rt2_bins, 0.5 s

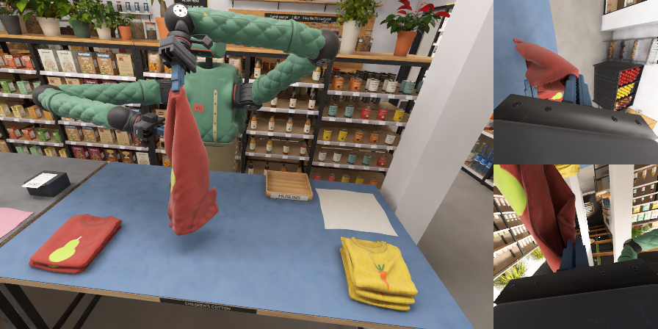R 722 34 407, 17 98 -14, -98 17 0, 3. L 780 74 570, 61 10 -79, 77 -31 56, 3. Base. Camera 1426 316 711, -87 -5 -49, -9 100 5

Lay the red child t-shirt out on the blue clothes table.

0 125 124 131 122 129 130 242 126 133 128 129 128 99 255 128 128 128
